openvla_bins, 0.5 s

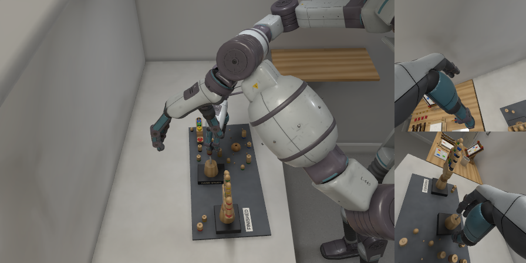R 80 36 1465, 5 72 69, -43 64 -64, 51, tips 21 22 153, 34 94 155, 9 94 155. L -19 11 921, 5 72 69, 99 -13 6, 119, tips 22 14 152, 30 -130 154, 6 -130 154. Base. Camera 1215, -5 -72 -69

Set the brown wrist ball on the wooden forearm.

177 122 207 128 120 124 111 128 127 128 128 129 128 128 128 128 128 128 128 128 128 128 255 128 128 128 128 128 128 128 128 128 128 128 128
